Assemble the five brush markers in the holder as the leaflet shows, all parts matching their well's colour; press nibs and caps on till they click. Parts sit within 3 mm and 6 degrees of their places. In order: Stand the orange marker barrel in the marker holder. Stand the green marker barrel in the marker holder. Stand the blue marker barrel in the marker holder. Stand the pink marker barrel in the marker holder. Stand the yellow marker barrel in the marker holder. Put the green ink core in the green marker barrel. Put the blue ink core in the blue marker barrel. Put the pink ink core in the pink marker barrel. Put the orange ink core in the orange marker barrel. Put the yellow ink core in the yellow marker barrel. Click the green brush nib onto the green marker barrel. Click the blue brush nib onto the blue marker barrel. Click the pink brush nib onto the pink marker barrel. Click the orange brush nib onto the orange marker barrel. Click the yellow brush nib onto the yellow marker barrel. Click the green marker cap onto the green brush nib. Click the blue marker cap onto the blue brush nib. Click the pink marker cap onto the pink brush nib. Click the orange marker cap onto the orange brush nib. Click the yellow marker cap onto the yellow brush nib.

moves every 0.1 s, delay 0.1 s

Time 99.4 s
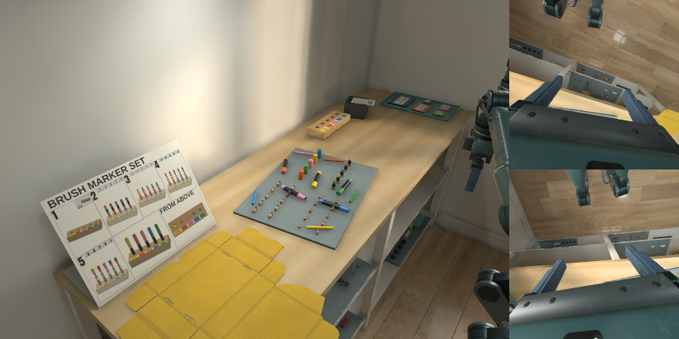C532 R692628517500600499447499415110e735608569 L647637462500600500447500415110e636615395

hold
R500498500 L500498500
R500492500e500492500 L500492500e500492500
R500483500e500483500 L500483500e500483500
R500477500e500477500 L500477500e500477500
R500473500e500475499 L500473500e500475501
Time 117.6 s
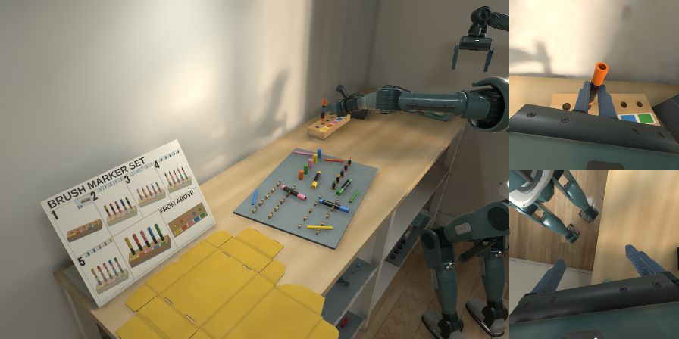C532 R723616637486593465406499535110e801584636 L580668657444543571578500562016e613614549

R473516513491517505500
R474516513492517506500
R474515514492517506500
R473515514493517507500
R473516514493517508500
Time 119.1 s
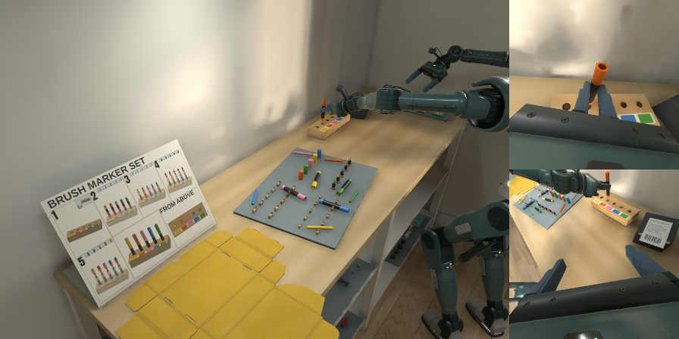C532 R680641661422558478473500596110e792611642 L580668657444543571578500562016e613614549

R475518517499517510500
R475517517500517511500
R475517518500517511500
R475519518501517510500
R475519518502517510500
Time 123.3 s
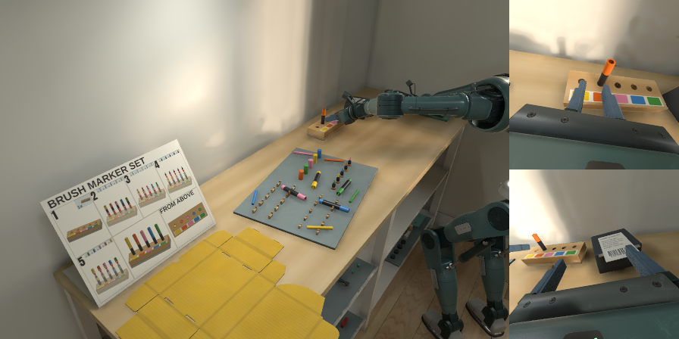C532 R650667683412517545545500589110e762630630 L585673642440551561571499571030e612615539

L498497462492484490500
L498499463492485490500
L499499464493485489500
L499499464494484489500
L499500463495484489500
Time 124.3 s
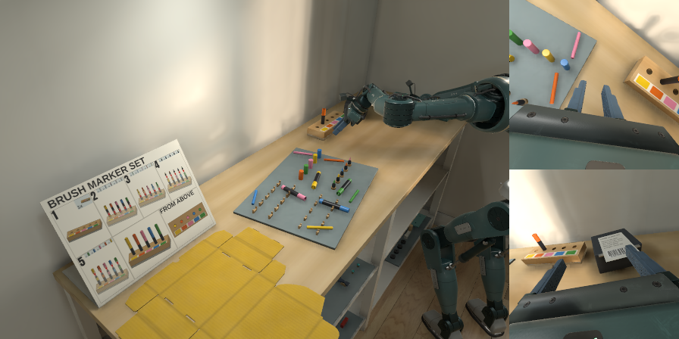C532 R650667683412517545546500589110e762630630 L584671603446584512521499598030e613613522

L500501466499484488500
L499500466499484488500
L500501466500484488500
L500501467501485488500e507506480
L501501468502485488500e508507479
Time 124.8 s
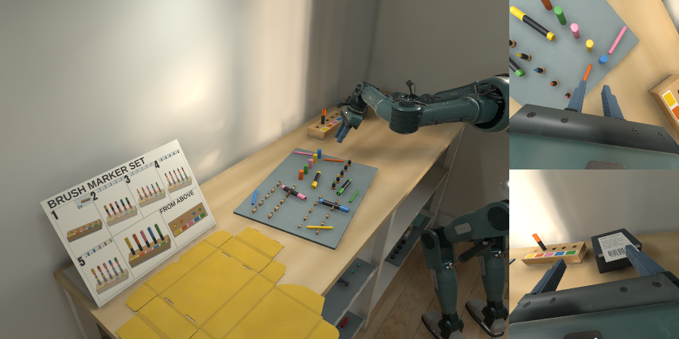C532 R650667683412517545545500589110e762630630 L584671585465594498493499600030e615614512

L501501468502485488500e509509479
L500501468503485488500
L500502468503485488500
L500502468504484488500
L501502469504484489500
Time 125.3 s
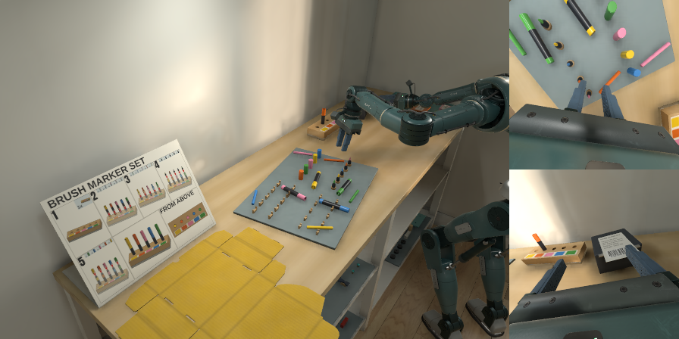C532 R650667683412517545545500589110e762630630 L584671568487599496466499594030e619618500

L500502470505485490500
L500502470506485490500
L499502470507485490500e514511481
L499503470507485490500e515512482
L499504471508485491500e515511483
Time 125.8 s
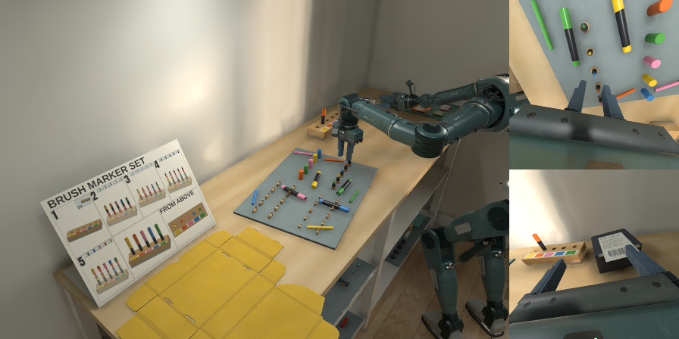C532 R650667683412517545546500589110e762630630 L584672552507600506440499580030e626622489

L499505472508485491500e516510483
L499507473508485492500e515510485
L499509475508487493500e515511487
L499509481506490495500
L499508488504493497500
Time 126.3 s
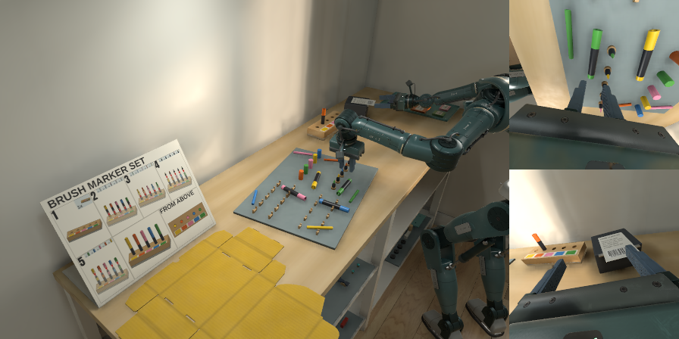C532 R650667683412517545546500589110e762630630 L583675537518595524421500561030e635628481

hold
hold
L500500500
hold
hold
L499506500
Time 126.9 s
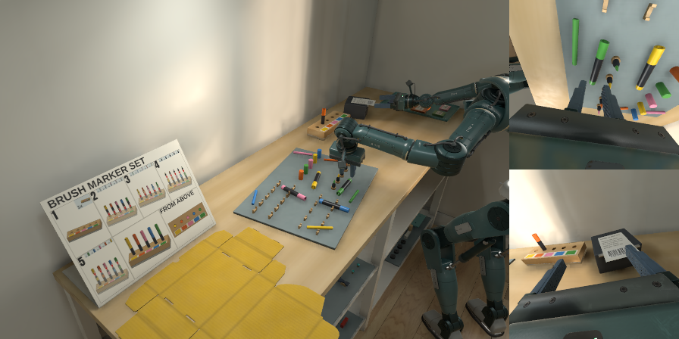C532 R650667683412518545546500589110e762630630 L583678534519594528417500556030e637630479

L499512500
L499519500500501500500
L500524500
L500523500500501500500
L500519500
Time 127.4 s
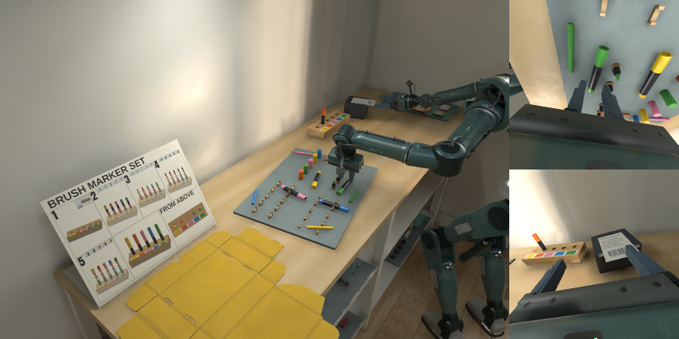C532 R650667683412518545546500589110e762630630 L583685534519594528418500557030e636631480

L500513501
L500508500
hold
L500501500
L500500500500500500470
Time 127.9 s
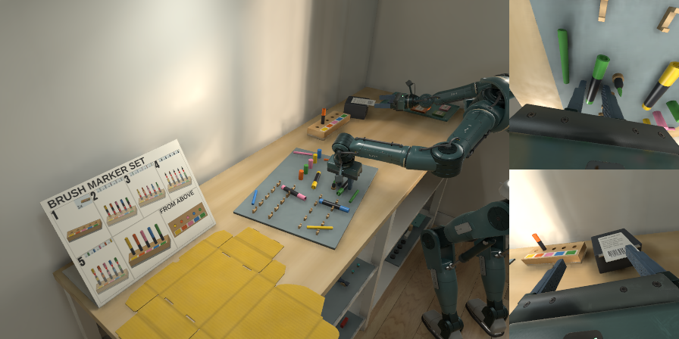C532 R650667683412518545546500589110e762630630 L582691534520594528418500558030e636632480

hold
hold
hold
hold
hold
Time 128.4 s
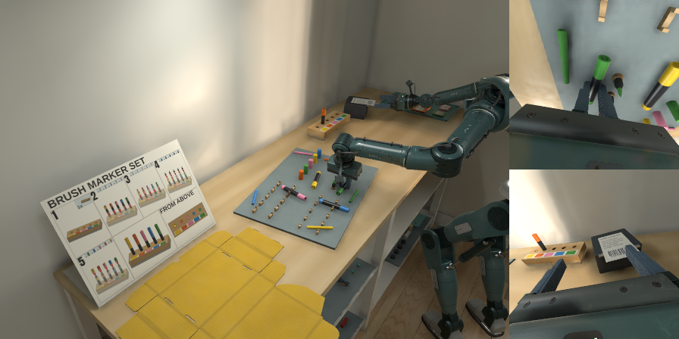C532 R650667683412518545546500589110e762630630 L582691534520594528418500558016e636632480

hold
L500497500
L500493500
L500486500
L500480500e500499499
L500479500
L500482500
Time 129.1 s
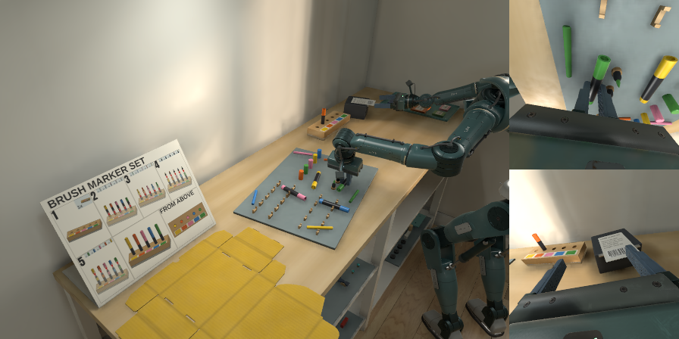C532 R650667683412518545546500589110e762630630 L582686534519594528418500557016e636631480

L500489500
hold
hold
hold
L501495505499502501500
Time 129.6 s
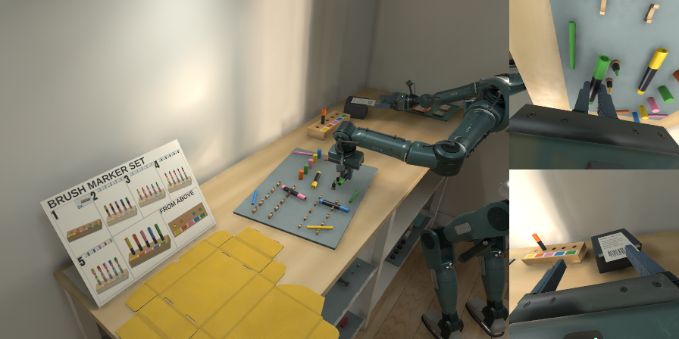C532 R650667683412518545546500589110e762630630 L582681534520594528418500558016e636630479

L502489511497504502500
L503485520495508504500
L504483527493511506500
L505484534492513507500
L505488538491514508500
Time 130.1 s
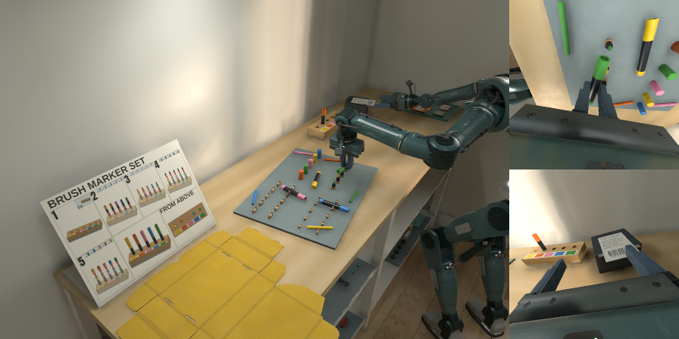C532 R650667683412517545546500589110e762630630 L584674544516597518427499568016e632627483

L505491539491515509500e481490523
L505493539492515510500e482490524
L505493539493514510500e482489527
L505494539494514511500e483488528
L504495540495515511500e484489530
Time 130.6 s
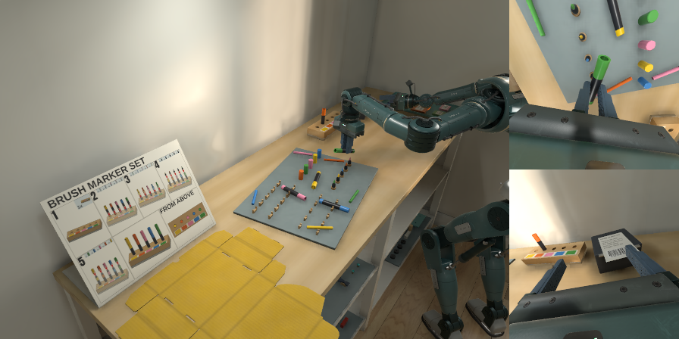C532 R650667683412518545546500589110e762630630 L587670562503600502445500583016e622620495

L504495540495515511500
L504495540495515512500
L504496540496515512500
L504496541497515512500
L504496541497514512500
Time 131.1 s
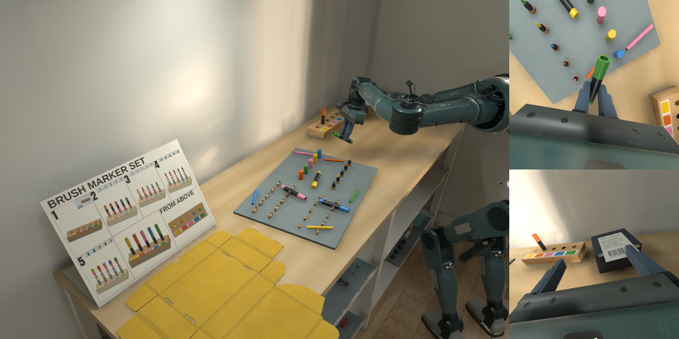C532 R650667683412518545546500589110e762630630 L589668585479598494473500596016e615614512

L504496542498514513500
L504497542499515513500
L504497542499515512500e498492533
L504497542500515512500e499492532
L504497543501515513500e501492532
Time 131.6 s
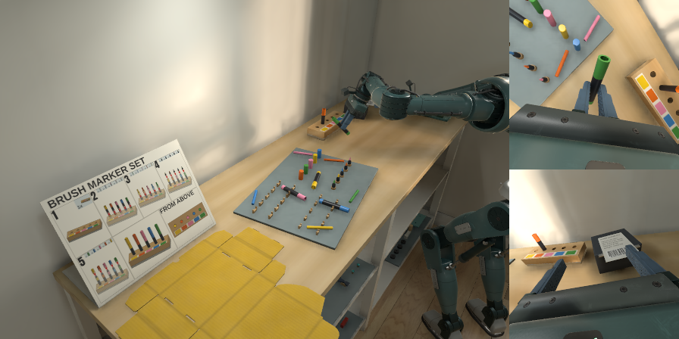C532 R650667683412517545546500589110e762630630 L592666608456590500499500600016e612611531

L504498543502515513500
L504497544502514513500
L505498543502514512500
L506498544503515512500
L506499544505515512500
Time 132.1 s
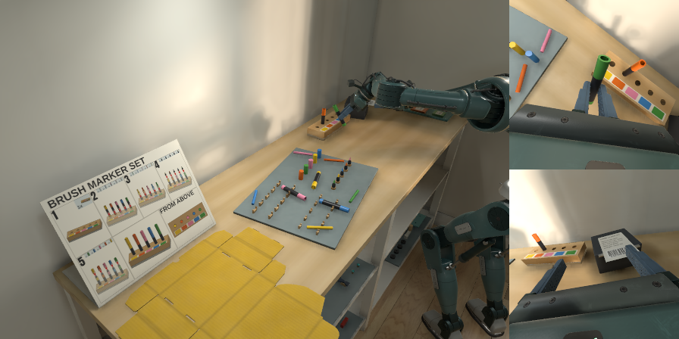C532 R650667683412518545546500589110e762630630 L594665631439577517526500597016e613608547

L506499544505515512500
L506499544506515512500
L507499544506515511500e507501521
L507499544507515511500e508501522
L507499545508515511500
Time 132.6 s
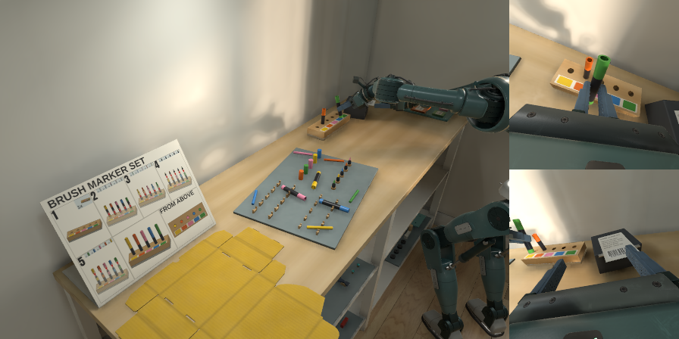C532 R650667683412518545546500589110e762630630 L598664654432560541551499586016e616609560

L508501545508515510500
L508503544508515509500
L508505543509515509500
L507509537508513508500
L506513529506510506500
